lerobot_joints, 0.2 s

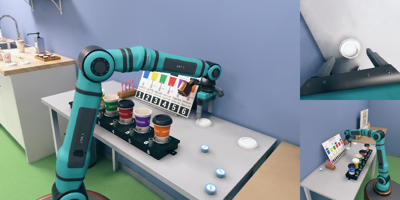R joints -3 10 93 0 77 -110, 758 33 60, 0 0 -100, -92 -39 0, 98. Base. Camera 60 -871 572, 37 85 -37, 92 -39 2
{"j1.pos": -2.7, "j2.pos": 10.3, "j3.pos": 92.7, "j4.pos": 0.1, "j5.pos": 76.9, "j6.pos": -110.4, "grip.pos": 89, "forward.pos": 0.0, "left.pos": 0.0, "turn_left.pos": 0.0}

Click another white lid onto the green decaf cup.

{"j1.pos": -2.6, "j2.pos": 10.5, "j3.pos": 93.8, "j4.pos": 0.1, "j5.pos": 75.6, "j6.pos": -110.5, "grip.pos": 89, "forward.pos": -0.1, "left.pos": 0.1, "turn_left.pos": 0.0}
